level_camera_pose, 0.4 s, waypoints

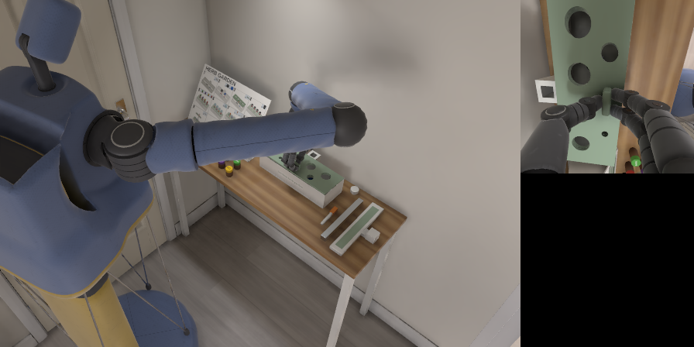R 150 1320 1331, 1 100 3, -70 3 -72, 7, tips 0 -16 176, 15 14 177, -15 13 177. Base. Camera 1441, 0 72 69, 100 0 0
R537830583501600503430503428007t500500500i500500500m500500500 B500500500

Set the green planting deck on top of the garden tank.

R538831583501600502430502428000t500528485i500477490m500477490 B500501500
